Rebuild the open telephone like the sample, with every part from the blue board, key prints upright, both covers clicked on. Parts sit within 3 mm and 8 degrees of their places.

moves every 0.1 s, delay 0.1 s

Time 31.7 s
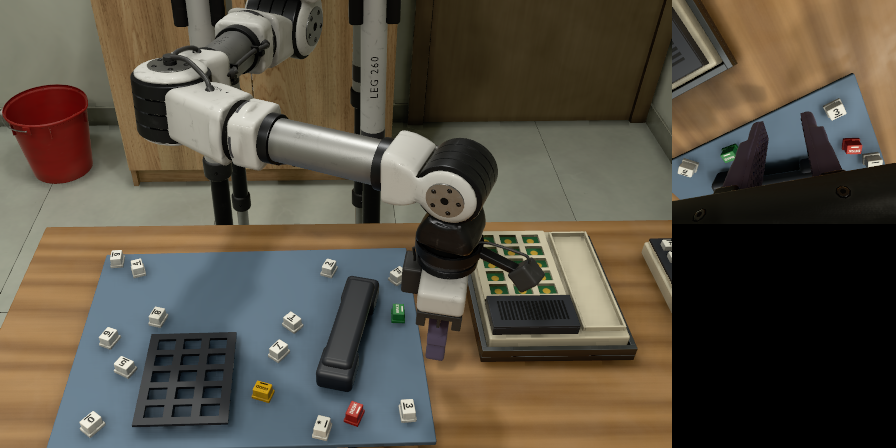C540 R527662390500600500478500403032e451609439

R451508473500510500500
R462510479500509500500
R477509487500506500500
R490505495
R498501499499501501500
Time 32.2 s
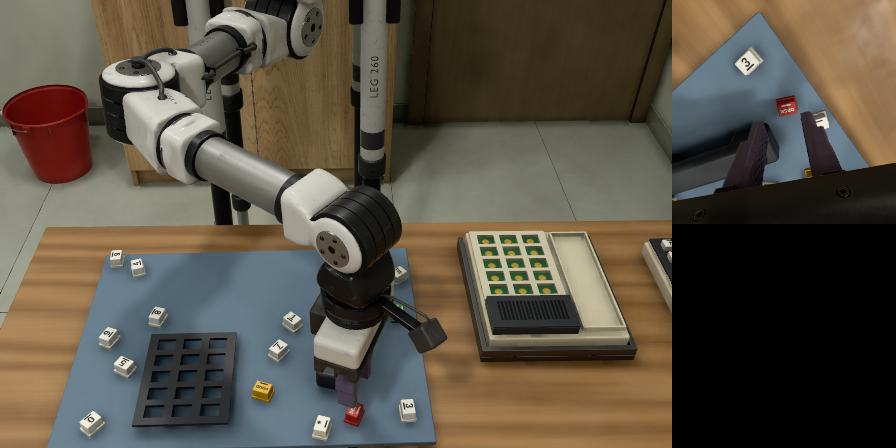C540 R505666377500600501462501407032e442611442

hold
hold
R502512499
R504523499
R504526500
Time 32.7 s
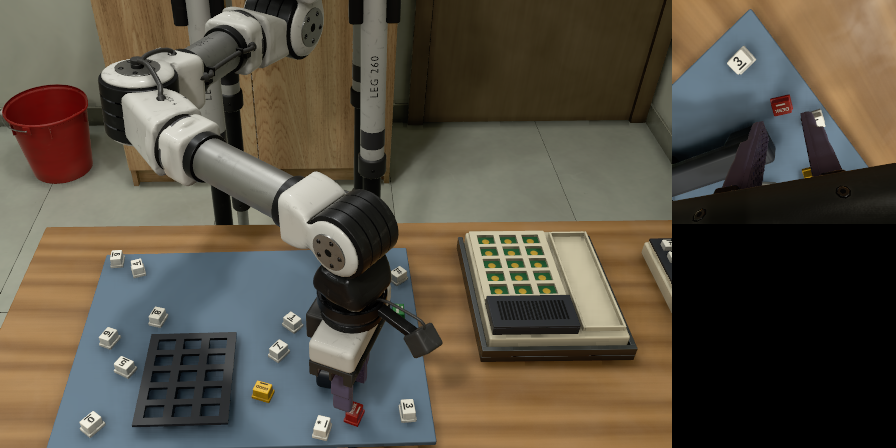C540 R504668377499600500462500408032e442612442

R502520500
R500511500
R500504500500501500500
hold
R500500500
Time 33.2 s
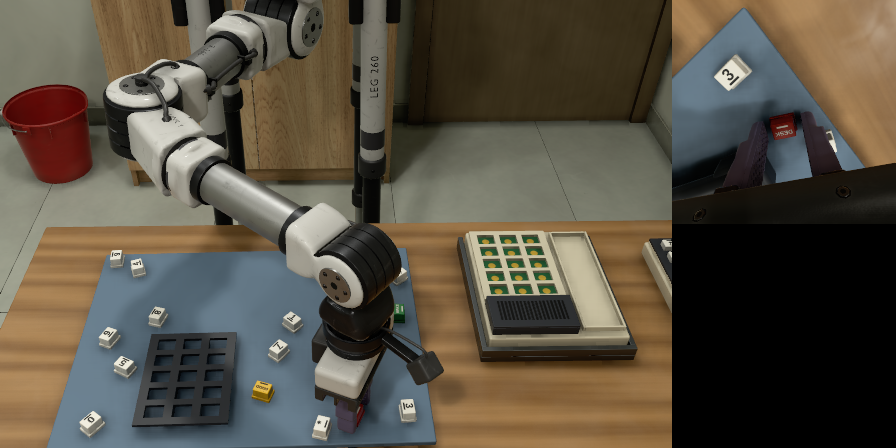C540 R505677377499600500461500408032e443616441

R499500500500500500483
hold
R500500500
hold
hold
